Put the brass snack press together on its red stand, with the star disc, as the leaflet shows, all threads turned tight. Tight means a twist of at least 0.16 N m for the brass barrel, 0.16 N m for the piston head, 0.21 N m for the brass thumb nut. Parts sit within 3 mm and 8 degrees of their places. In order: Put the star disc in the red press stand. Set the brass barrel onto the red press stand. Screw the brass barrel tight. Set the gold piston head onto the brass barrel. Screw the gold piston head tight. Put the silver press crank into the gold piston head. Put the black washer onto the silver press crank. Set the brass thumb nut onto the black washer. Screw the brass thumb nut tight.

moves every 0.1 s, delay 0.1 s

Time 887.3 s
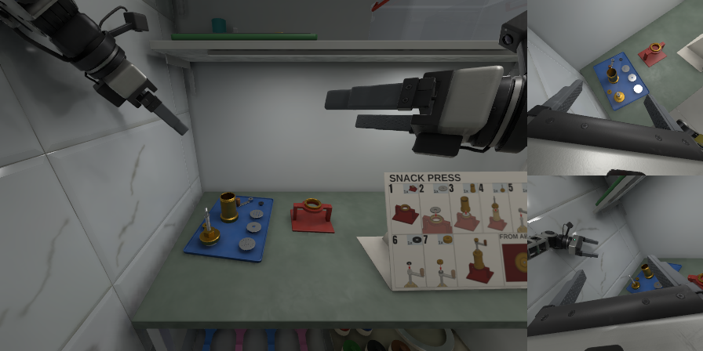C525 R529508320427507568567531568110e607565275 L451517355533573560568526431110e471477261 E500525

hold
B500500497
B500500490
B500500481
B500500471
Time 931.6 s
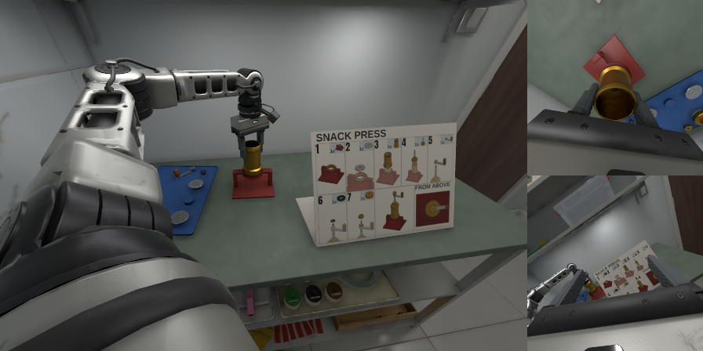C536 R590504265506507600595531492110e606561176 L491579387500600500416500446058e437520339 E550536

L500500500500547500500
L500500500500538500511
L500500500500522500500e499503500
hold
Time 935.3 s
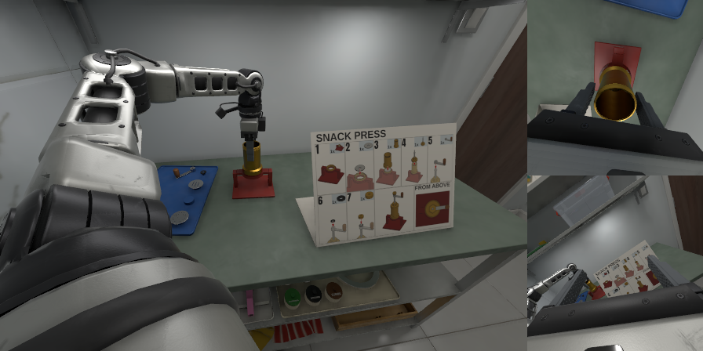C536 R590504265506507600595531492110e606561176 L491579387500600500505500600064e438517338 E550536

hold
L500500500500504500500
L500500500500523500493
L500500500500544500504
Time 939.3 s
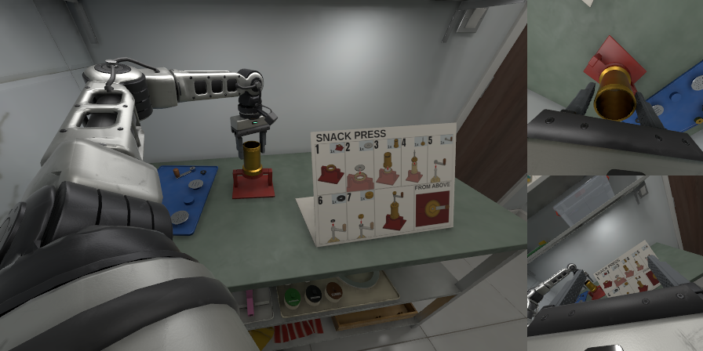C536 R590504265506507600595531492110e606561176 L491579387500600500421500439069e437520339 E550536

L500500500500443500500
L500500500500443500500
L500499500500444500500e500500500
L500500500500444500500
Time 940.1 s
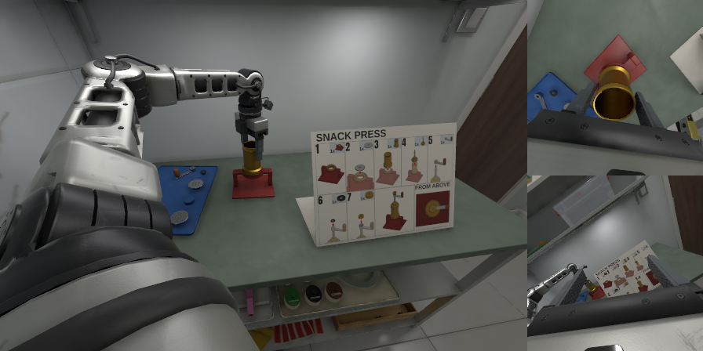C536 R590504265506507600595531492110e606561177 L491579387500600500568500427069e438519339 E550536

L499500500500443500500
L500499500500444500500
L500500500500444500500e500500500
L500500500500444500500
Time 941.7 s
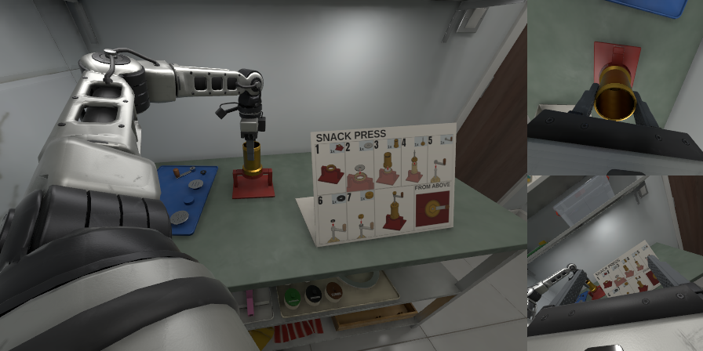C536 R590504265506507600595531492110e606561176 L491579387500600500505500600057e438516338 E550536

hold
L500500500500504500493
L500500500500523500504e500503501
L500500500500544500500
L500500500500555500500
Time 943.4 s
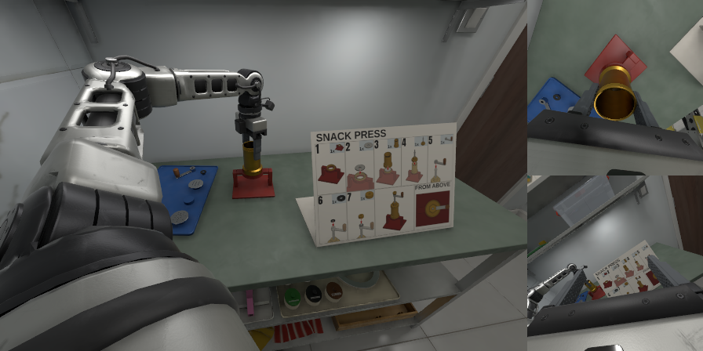C536 R590504265506507600595531493110e606561176 L491579387500600500545500411057e438519339 E550536

L500500500500557500500e499503500
L500500500500557500500
L500500500500556500500
L500500500500556500500
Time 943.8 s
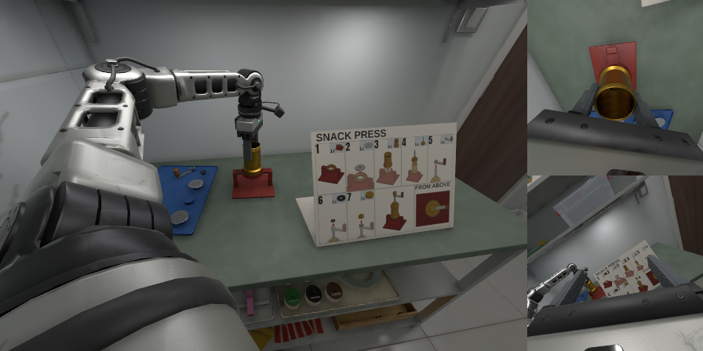C536 R590504265506507600595530493110e606561176 L491579387500600500463500407057e437520339 E550536

L500500500500557500500
L500500499500557500500e498504500
L500500499500555500500
L500500499500548500500
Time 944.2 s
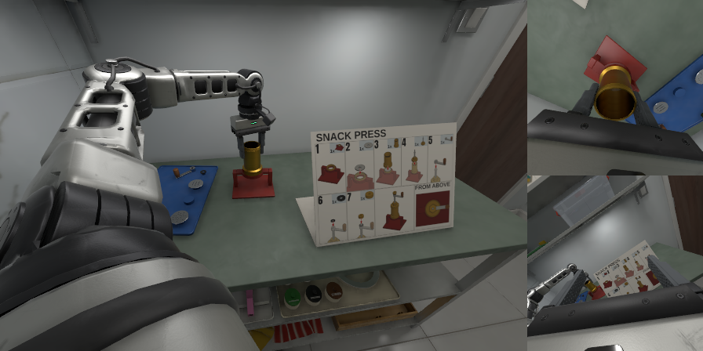C536 R590504265506507600595531492110e606561176 L491579387500600500407500464057e437520339 E550536

L500500499500539500500
L500500500500524500500
L500500500499510500500
hold
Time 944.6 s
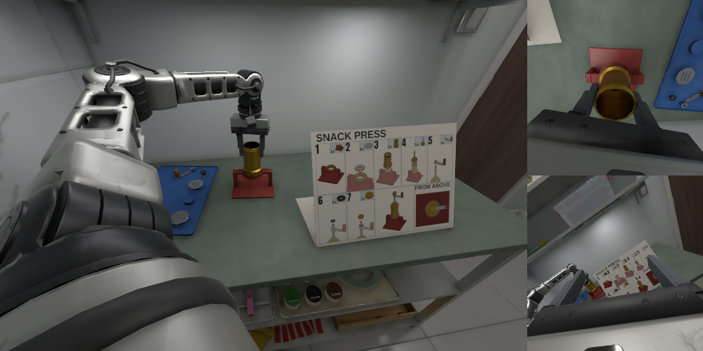C536 R590504265506507600595530493110e606561176 L491579387500600500401500516057e437521339 E550536

hold
L500500500500502500500
hold
hold
L500500500500502500517
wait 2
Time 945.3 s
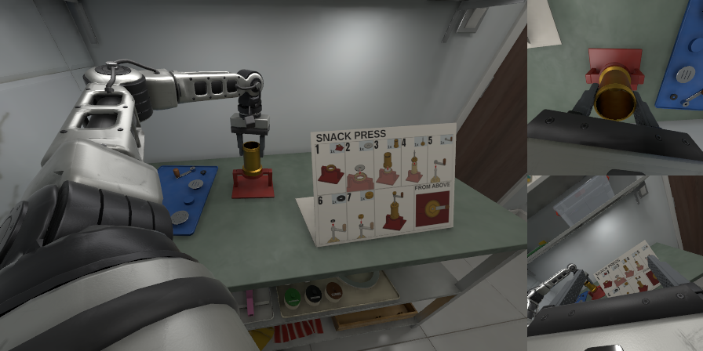C536 R590504265506507600595531492110e606561176 L491579387500600500402500518062e437521339 E550536

hold
hold
hold
L500494500500496500500
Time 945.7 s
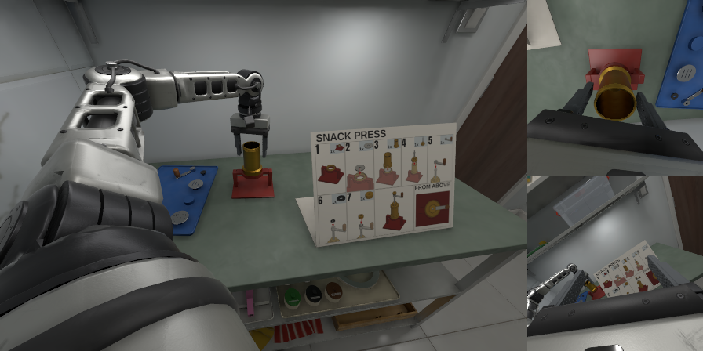C536 R590504265506507600595531492110e606561176 L491579387500600500402500520074e437521339 E550536

L500486500500490500500
L501473500500481500500
L500464499500473499500
L497463496501466496500e490500495
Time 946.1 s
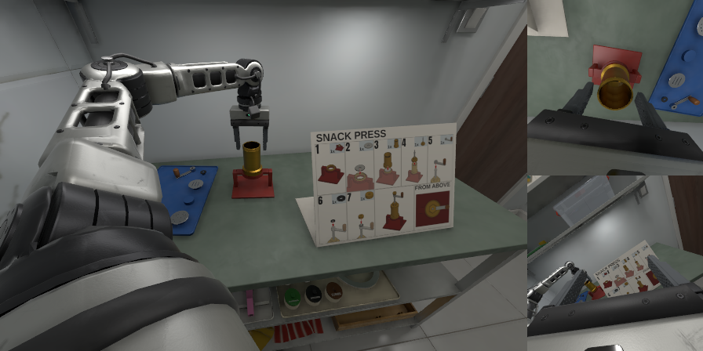C536 R590504265506507600595531492110e606561176 L491571387500600500400500499074e437519339 E550536

L492468492503462492500
L486481485504460485500
L482493479505460478500
L479504476504462473500e457576469
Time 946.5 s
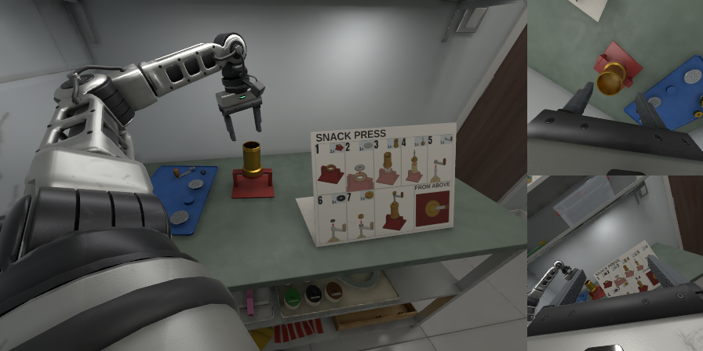C536 R590504265506507600595531493110e606561177 L487560382515598508417518447074e428524335 E550536

L478508475502464471497e464575459
L472510474500463472497e472571450
L467511473497461474500e481567444
L461514472492459478500e490556445
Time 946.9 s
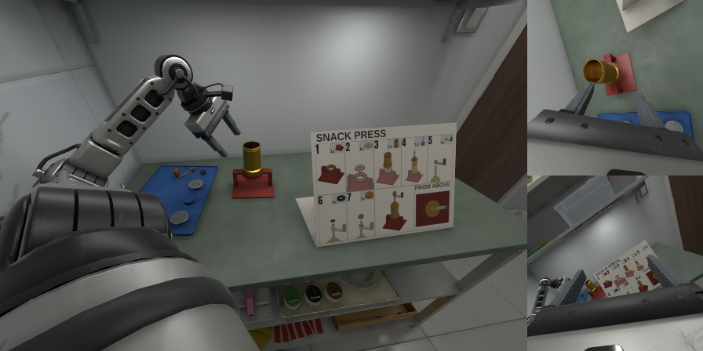C536 R590504265505507600595531493110e606561176 L476563371544585528471544415071e412556318 E550536

L456516471488458484493e493541446
L452518471487457488500e492526446
L450519471486456489496e489514442
L449519471487455489500e495514442
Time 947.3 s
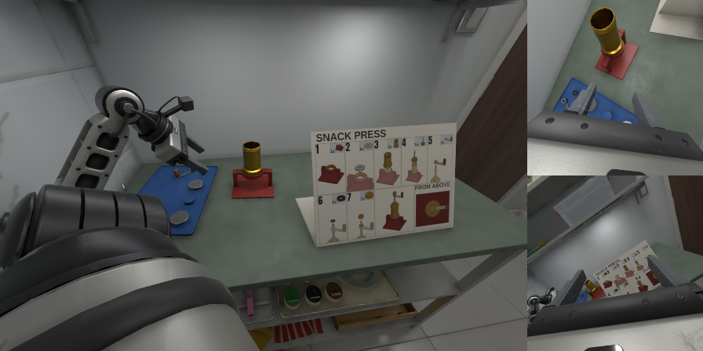C536 R590504265506507600595531493110e606561176 L457569359541580544537529412060e408575294 E550536

L448518471489455488496e505518445
L448519472492456486500e512518444
L448519472494456485496e513511440
L449518472496456484500e519510444
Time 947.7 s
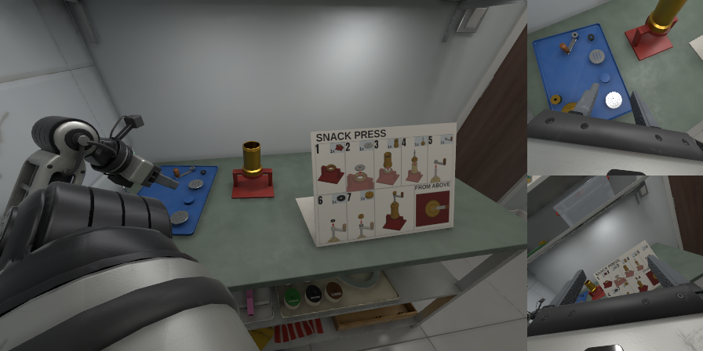C536 R590504265506507600595530493110e606561176 L435577347525580555588505453052e409582269 E550536

L450517474497457484500e525513457
L455518483496463489500e518509477
L462518495492470495500e502501496
L472516508488479502500e486492515
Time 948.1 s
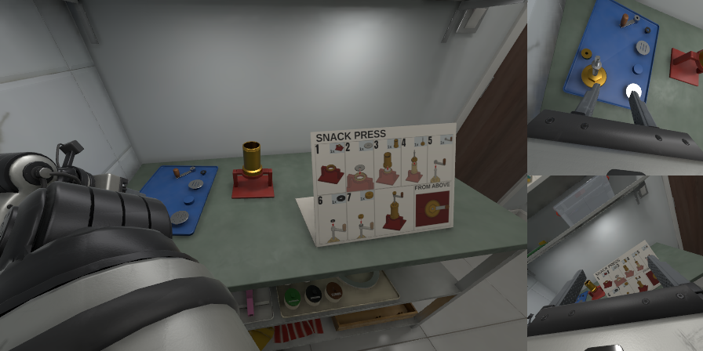C536 R590504265506507600595531493110e606561176 L414585338506581559598485510052e418587251 E550536

L481514517485488507497
L489510518486494508500
L494506513490497506500
L497503507494499504500
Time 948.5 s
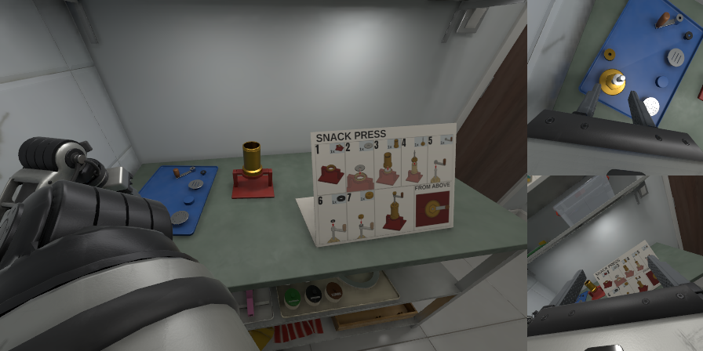C536 R590504265506507600595530492110e606561176 L407590344490590542596497528049e410582260 E550536

hold
hold
L500503501
L500507502500501499500
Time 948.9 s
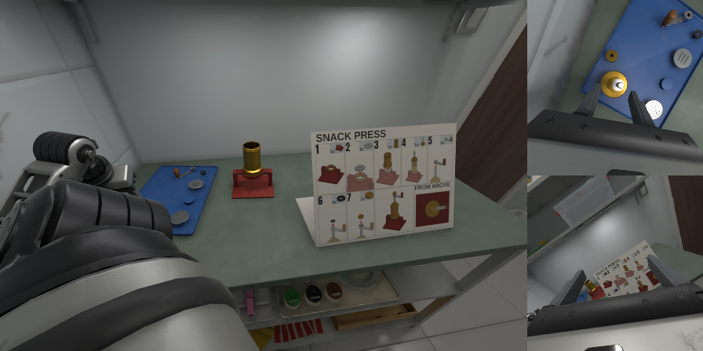C536 R590504265506507600595531492110e606561176 L407591345488591539596501529049e408580264 E550536

L499512503
L499516504
L499518505
L499517505
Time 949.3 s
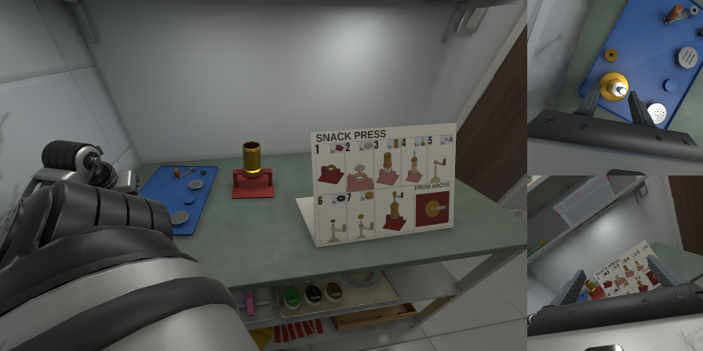C536 R590504265506507600595531492110e606561176 L406597347489592539596500528049e409581263 E550536

L499515504
L499513504
L499509503501501500500
L499505501
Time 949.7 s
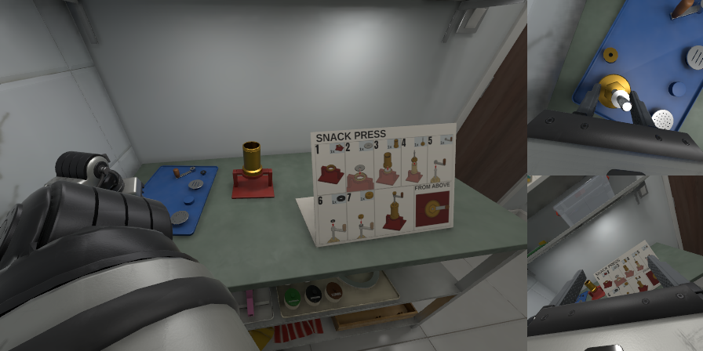C536 R590504265506507600595531492110e606561176 L406603349489591539596500528049e411583262 E550536

L500502500500500500500
L500501501
hold
L500500500500500500476
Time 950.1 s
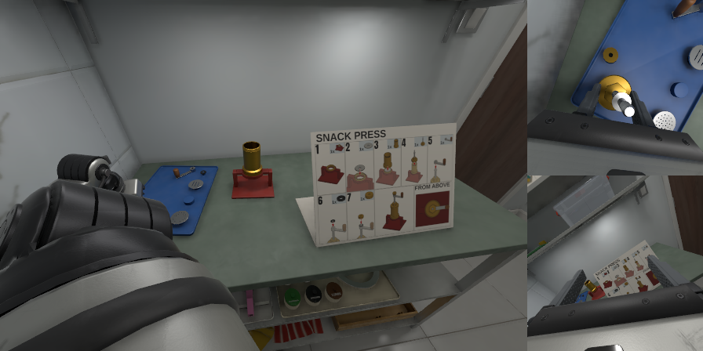C536 R590504265506507600595531492110e606561176 L406604349489591539596500528049e411583262 E550536

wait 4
L500500500500500500492
hold
hold
L500497500
L500494500
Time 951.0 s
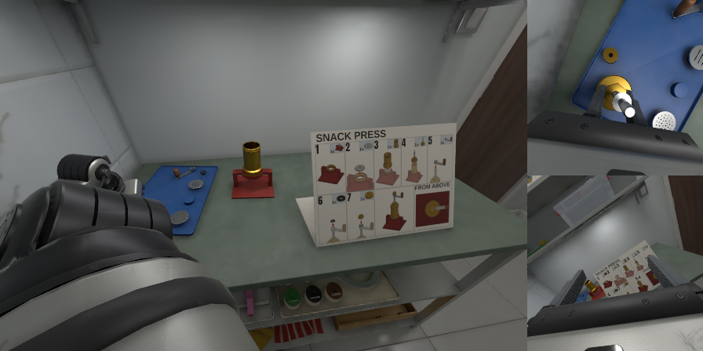C536 R590504265506507600595531492110e606561176 L406604349489591539596500528032e411583262 E550536

L502486501
L504479503500501500500
L511472507500503500500
L519470512500504500500
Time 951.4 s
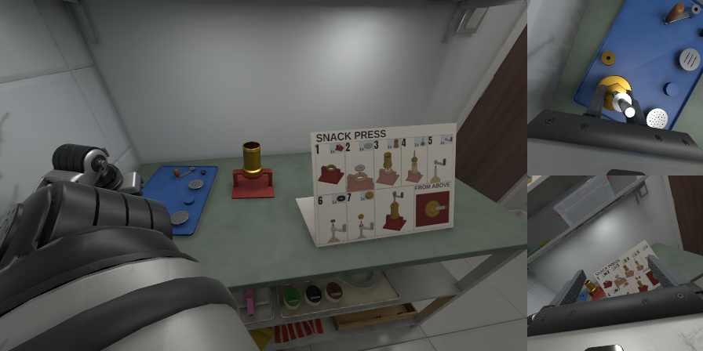C536 R590504265506507600595530492110e606561176 L407597350490592539596500527032e409582264 E550536

L529471518500506500500
L536474523500507500500
L539475525500508500500e489479540
L541475526500509500500e491475542
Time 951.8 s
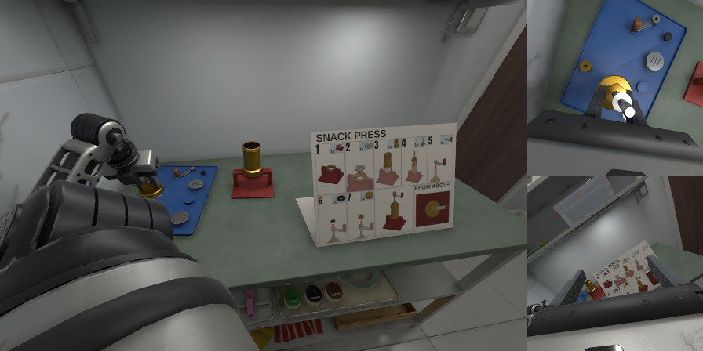C536 R590504265506507600595530492110e606561176 L420586358493592540598500518032e406577277 E550536

L541476526500509500500
L541476526500509500500
L541476526500509500500
L541476526500509499500
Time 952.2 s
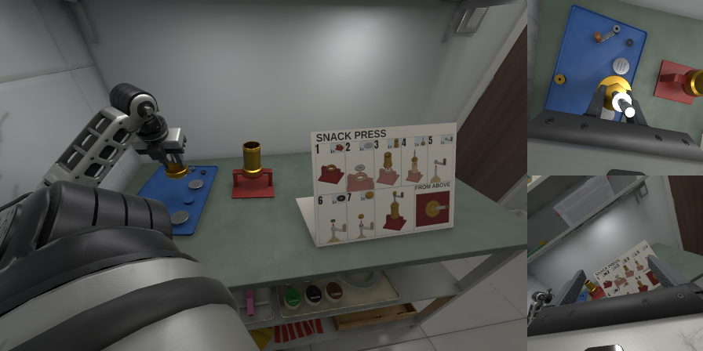C536 R590504265506507600595530492110e606561176 L438576369498592539600500504032e404567296 E550536

L541476526501509499500
L541475526501509500500
L541475526501508500500
L540476525501508500500
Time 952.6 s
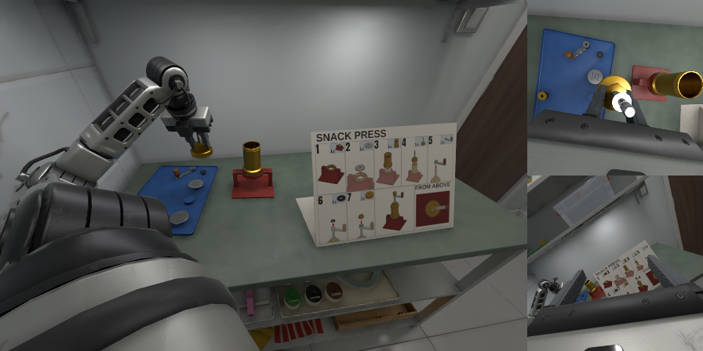C536 R590504265506507600595530492110e606561176 L456565380504592539600500491032e409555314 E550536

L537478523501508500500
L532481519501507499500
L523486514501505499500
L513491509501503500500
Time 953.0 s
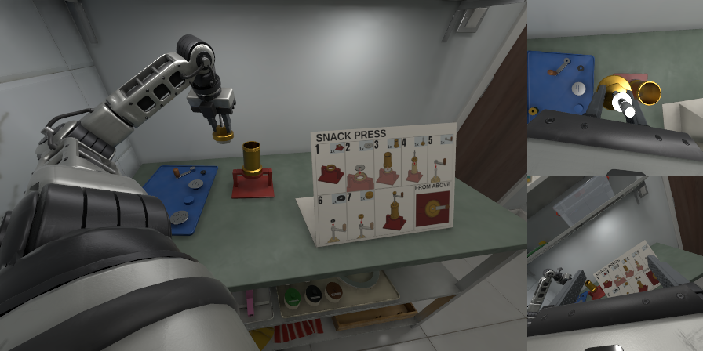C536 R590504265506507600595531492110e606561176 L470557389508592539598500481032e416542326 E550536

L506495504501502500500
hold
hold
hold
hold
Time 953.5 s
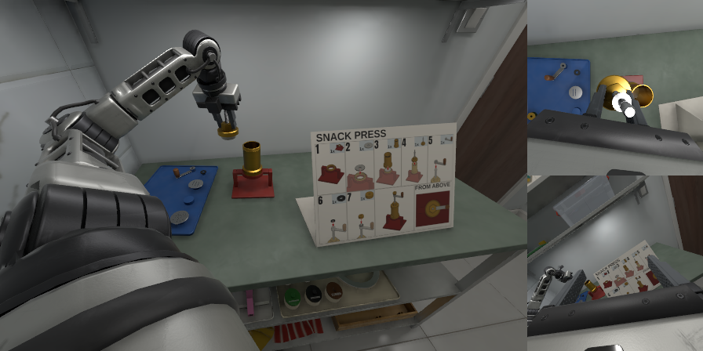C536 R590504265506507600595531492110e606561176 L473556391509591540598500478032e418538329 E550536

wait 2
L503499499
L508499498
L515500497
L521501496
L527501494
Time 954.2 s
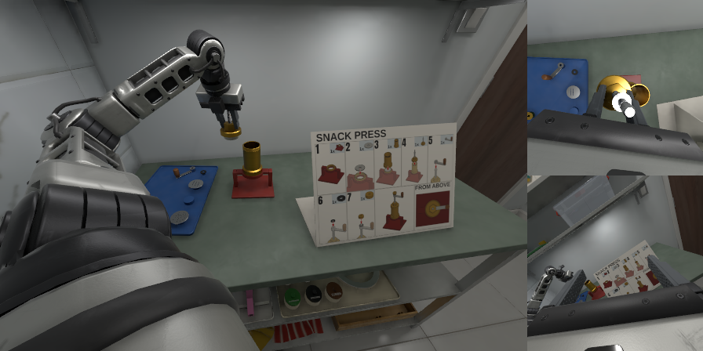C536 R590504265506507600595531492110e606561176 L476556390509591540598500479032e419537329 E550536

L529501494
L526502494
L520503495
L512505497
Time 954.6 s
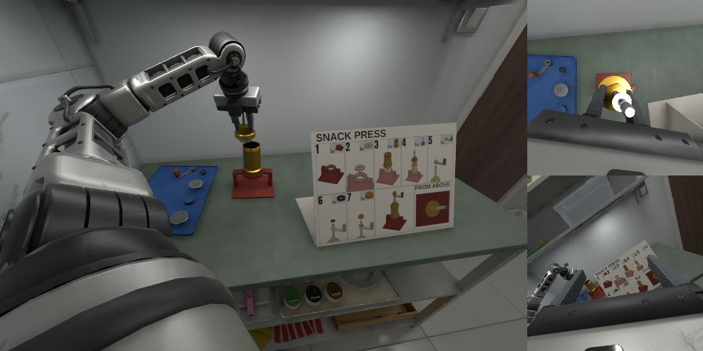C536 R590504265506507600595531492110e606561176 L488557388509591540598500478032e424531333 E550536

L506505499
L502504500
L500502500
hold
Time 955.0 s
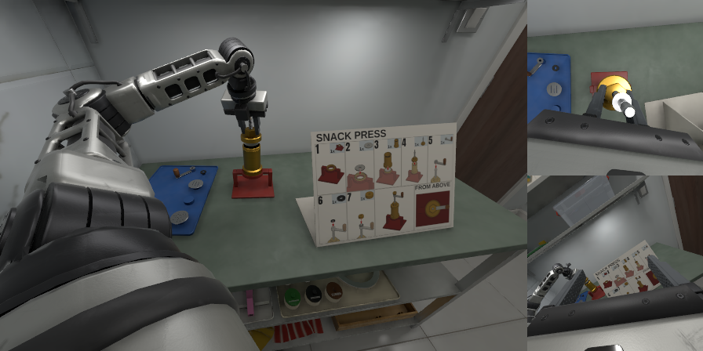C536 R590504265506507600595530492110e606561176 L491559387509591540598500478032e425529333 E550536

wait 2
L500499499
L500500499
L500501500
L500502500
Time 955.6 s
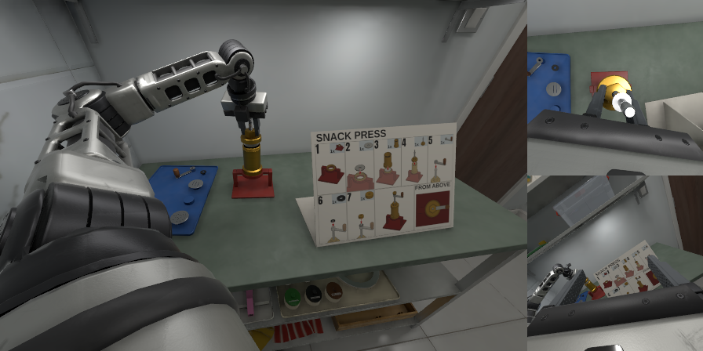C536 R590504265506507600595531492110e606561176 L491560387509591540598500478032e425530333 E550536

L500503500
L500504499
L500504499
L500504500
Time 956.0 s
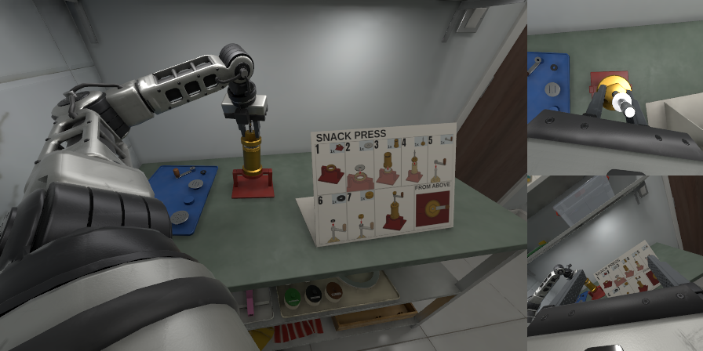C536 R590504265506507600595531492110e606561176 L491562387509591540598500478032e424530333 E550536

L500504500
L500505500
L500504499
L500504500
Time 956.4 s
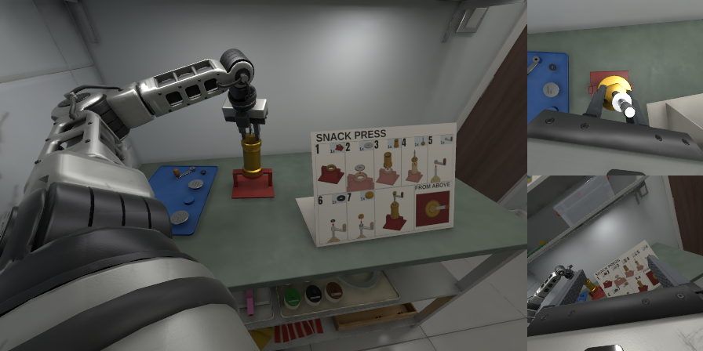C536 R590504265506507600595531492110e606561176 L491564387509591540598500478032e424531333 E550536

L500502500
hold
hold
L500500500500500500513
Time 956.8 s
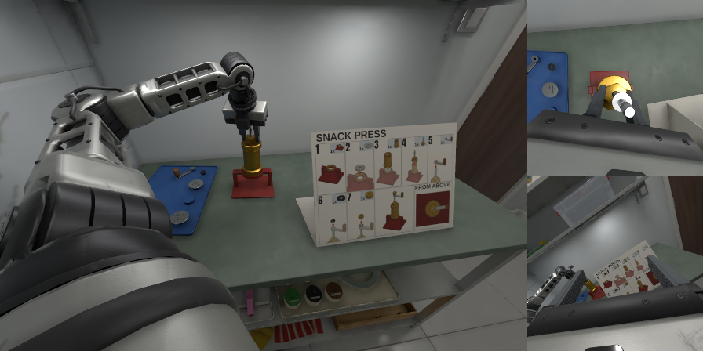C536 R590504265506507600595531492110e606561176 L491565387509591540598500478032e424531333 E550536

hold
hold
hold
L500498499
L500495499
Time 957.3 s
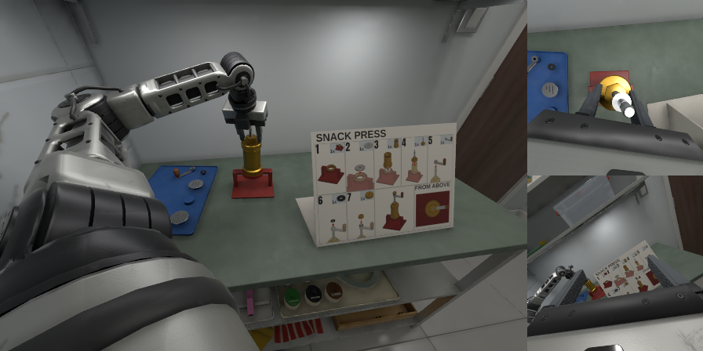C536 R590504265506507600595531492110e606561176 L491565388509591540598500478045e424531333 E550536

L500490500499498499500
L500487500496495499500
L500485500492491499500
L500485499487486498500
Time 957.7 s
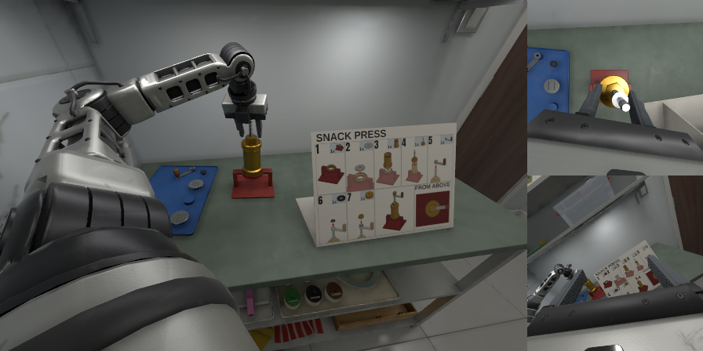C536 R590504265506507600595530492110e606561176 L491561387508593536599498483045e425529334 E550536

L500486499484481498500
L500488499482477499500e522482509
L500491499482473500496e524480508
L500493499484469499500e520481505
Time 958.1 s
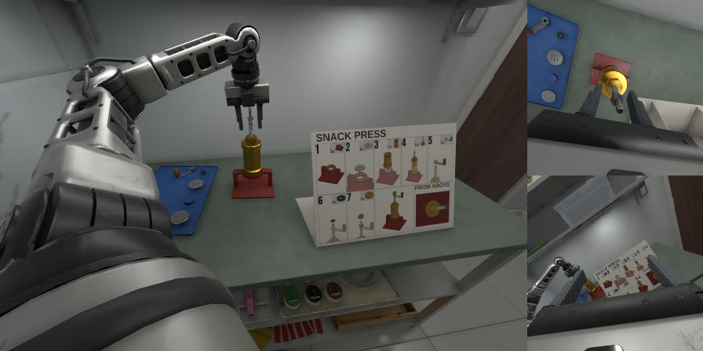C536 R590504265506507600595531492110e606561176 L491555387503599514599495514045e433521337 E550536

L500493500489463499493
L499497500494457500500
L500499500497453500495
L500499500499450499500
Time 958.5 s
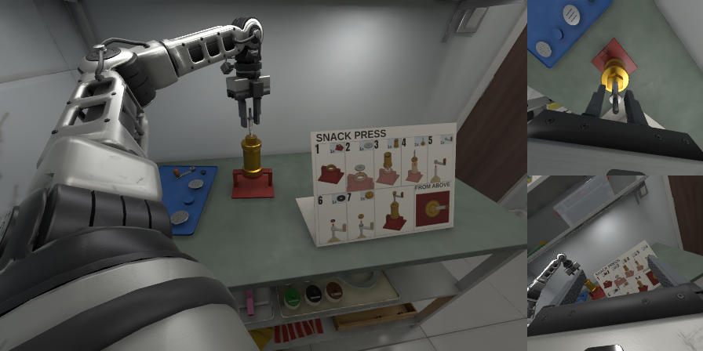C536 R590504265506507600595531492110e606561176 L491553387500600500575500567029e440515339 E550536

L500500500500451500500e500501500
L500500500500457500500
L500500500500467500500
L500500500500477500500
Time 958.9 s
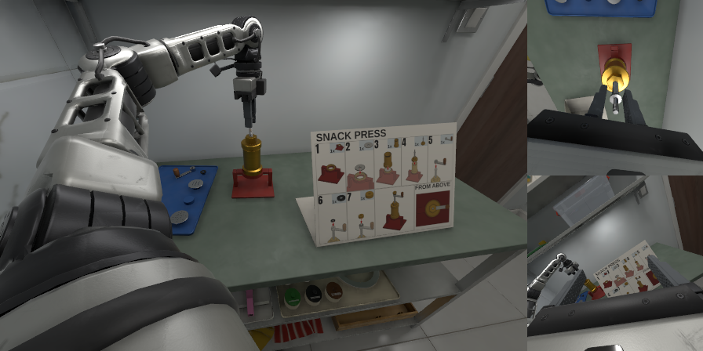C536 R590504265506507600595531492110e606561176 L491553387500600500517500599029e440514338 E550536

L500500500500487500500
L500500500500495500500
hold
hold
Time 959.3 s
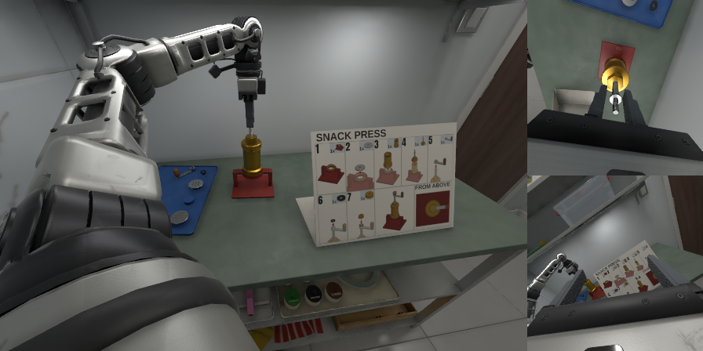C536 R590504265506507600595531492110e606561176 L491553387500600500500500600029e440514338 E550536

L500500500500500500471
hold
hold
hold
L500500499500513500500
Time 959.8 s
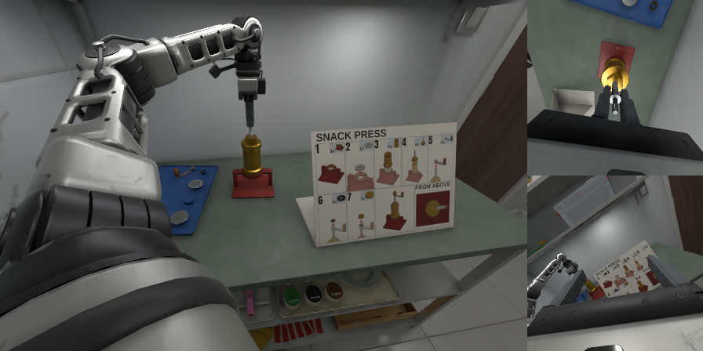C536 R590504265506507600595531492110e606561176 L491553387500600500500500600017e440514338 E550536

L500500499500535500500
L500500499500551500500e500503501
L500500499500557500500
L500500499500557500500
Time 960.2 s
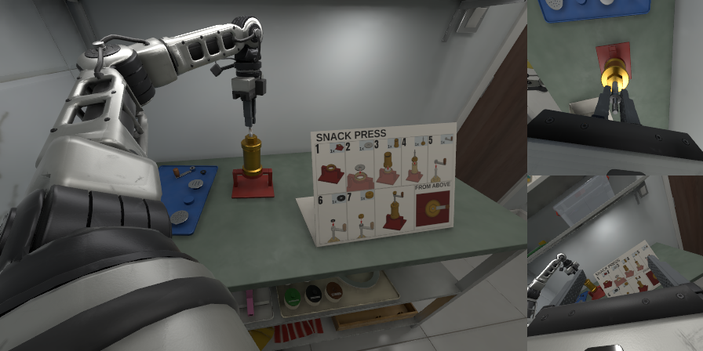C536 R590504265506507600595531492110e606561176 L491553387500600500542500591017e440514338 E550536

L500500499500557500500
L500500499500557500500
L500500499500557500500
L500500499501558500500
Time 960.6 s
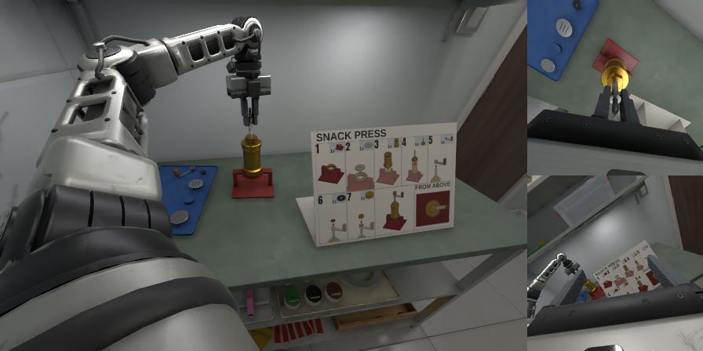C536 R590504265506507600595531492110e606561176 L491553387500600500595500530017e440514338 E550536

L500500499501558500500
L500500499500557500500
L500500499500557500500
L500500499500557500500e499505501
